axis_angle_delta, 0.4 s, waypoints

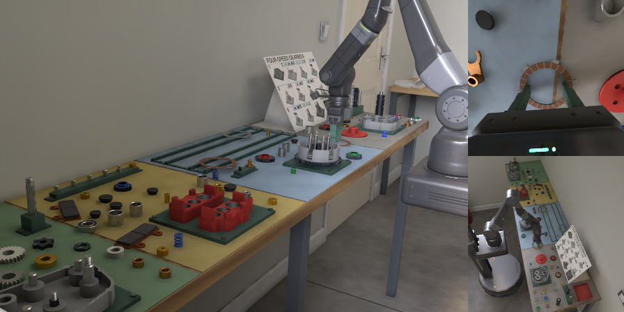R 467 -131 862, 0 0 -100, 13 -99 0, 64. Base. Camera -155 1511 1283, 51 -81 -27, -84 -54 3

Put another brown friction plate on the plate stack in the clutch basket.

position: 0.0 0.1 1.8; rotation: -0.95 0.31 0.04 0.2; gripper: 7.0
base: 0.0 0.0 0.0
